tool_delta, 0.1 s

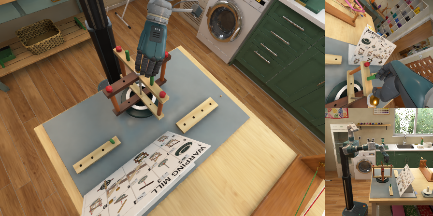R 0 421 337, -19 98 -2, -2 -3 -100, 27, tips 14 25 124, 21 66 125, 4 69 125, -12 69 122, -28 71 109. Base. Camera 726, 8 91 41, 100 -9 0

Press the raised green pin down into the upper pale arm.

R499499509503498499507t500501500i502515503m500500500r500500500l500500500 B500500500
